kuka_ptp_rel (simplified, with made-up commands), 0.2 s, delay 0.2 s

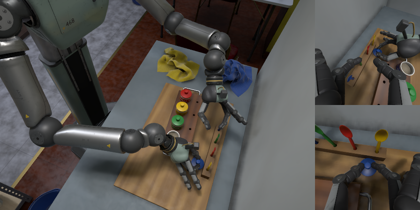R joints 32 22 -38 84 -34 -44 140, 703 -73 859, 63 32 -71, 46 -89 2, 15, tips 0 -16 145, 23 102 129, 0 16 147, -23 98 133. L joints 39 21 -26 84 -62 -29 137, 693 41 965, 48 -61 -63, -79 -62 0, 28, tips 0 24 145, 23 -102 129, 0 -22 147, -23 -103 129. Torso joints 778. Base. Camera 751 -401 1664, -33 46 -83, 81 59 1

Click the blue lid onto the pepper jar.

R: PTP_REL {A1 0.07, A2 -0.01, A3 0.42, A4 0.64, A5 -0.79, A6 -0.58, A7 0.51}
R: GRIP(0.0)
R: SET_thumb({thumb_x 0.0, thumb_y 3.6, thumb_z -2.6})
R: SET_index({index_x 0.0, index_y -2.9, index_z 2.6})
R: SET_middle({middle_x 0.0, middle_y -4.5, middle_z -3.5})
R: SET_ring({ring_x 0.0, ring_y -4.8, ring_z 4.4})
L: PTP_REL {A1 -0.03, A2 0.02, A3 0.01, A4 0.09, A5 -0.02, A6 -0.02, A7 0.04}
L: GRIP(27.4)
